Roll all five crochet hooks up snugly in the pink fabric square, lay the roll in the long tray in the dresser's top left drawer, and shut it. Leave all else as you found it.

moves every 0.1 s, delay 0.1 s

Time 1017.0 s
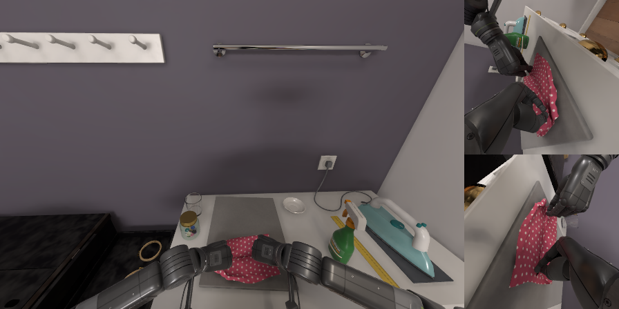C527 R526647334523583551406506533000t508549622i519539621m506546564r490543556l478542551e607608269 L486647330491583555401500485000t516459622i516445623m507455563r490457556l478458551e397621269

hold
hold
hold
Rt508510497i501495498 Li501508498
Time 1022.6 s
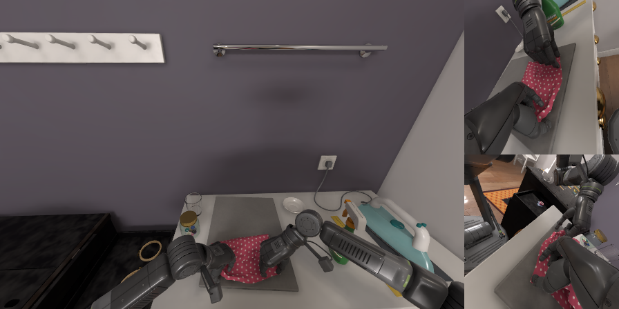C527 R529648320500600500402500479019t515523624i515570625m506544574r490541566l478539559e607600276 L490648320500600500426500433019t515477624i515430626m507457574r490460566l479461560e406626271

hold
hold
Rt500503500i500498500 Lt500498500i500503500
R498501499500501501500t500505500i500496500 Lt500496500i500506500
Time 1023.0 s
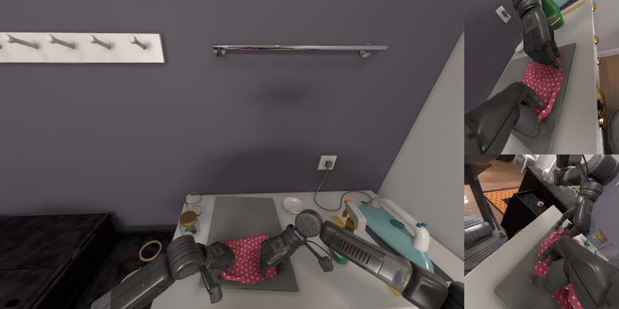C527 R529648320500600500402500479019t515523624i515570625m506544574r490541566l478539559e607600276 L490648320500600500426500433019t515477624i515430626m507457574r490460566l479461560e406626271

R497501499i500495500 L499500500501500499500t500496500
R497502499499500501500t500501500i500495500 Lt500496500i500506500
R496502499i500495500 L499500499501500499500t500497500i500506500
R495502498i500495500 Lt500497500i501507499
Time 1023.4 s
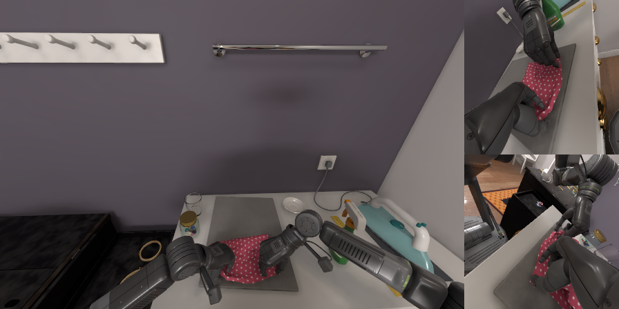C527 R529648320499600500402499480017t515522625i515566625m506544574r490541566l478539559e607601276 L490648320501600501425502433012t515473624i515435626m507457574r490460566l479461560e405626270

R496502498i501495500 Lt500497500i501507499
R496502498500500501500i501495500 Lt500496500i501507499
R496502499i501495500 Lt500496500i500504500
R496502499i500495500 Lt500496500i500504500
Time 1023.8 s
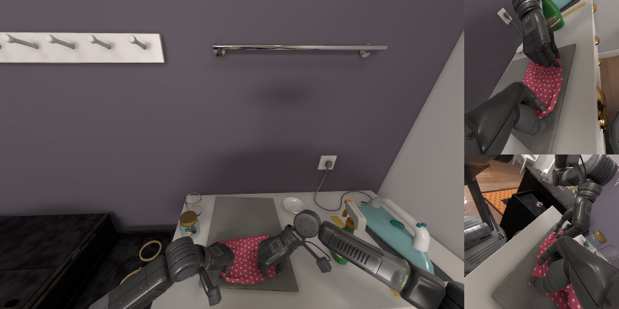C527 R528648320499600500402499480017t515519625i516559626m506544574r490541566l478539559e607601276 L490648320502600501426502433004t515468624i516443625m507457574r490460566l479461560e405626269

R496503498i500495500 Lt500496500i500504500
R496503498i501495500 Lt500496500i501505500
Ri501495499 Lt500496500i501505499
Ri501494498 Lt500496500i501506498
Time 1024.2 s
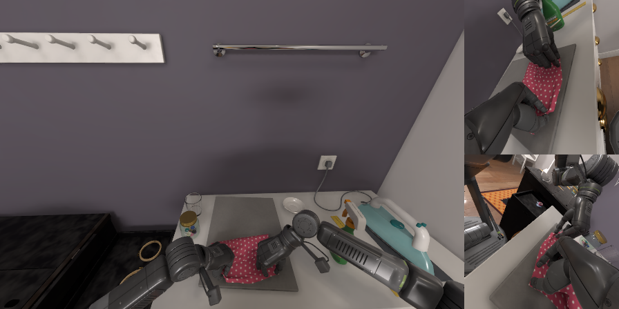C527 R527648320499600500402499480016t515517625i517553626m506544574r490541566l478539559e606601276 L490648320502600501426502433000t515464624i516447626m507457574r490460566l479461560e405626270

Lt500495500i501506498
R498502499i500498500 Lt500495500i501504499
R498500499 L500497500t500493500i499500500
R498497499 L499494501t500492499
